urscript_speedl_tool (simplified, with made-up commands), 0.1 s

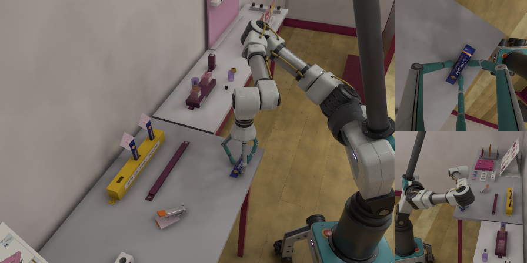R 118 934 835, 0 100 0, 89 0 -46, 42, tips 0 -29 198, 23 13 198, -24 13 198. Base. Camera 947, -3 68 74, 100 4 0

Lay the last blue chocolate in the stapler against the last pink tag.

speedl(in_tool([0.000, 0.000, 0.000, 0.00, 0.00, 0.00]), a=5)
rq_move(177)
set_thumb([0.000, 0.000, 0.000])
set_index([0.000, 0.000, 0.000])
set_middle([0.000, 0.000, 0.000])
set_base([0.000, 0.000, 0.00])
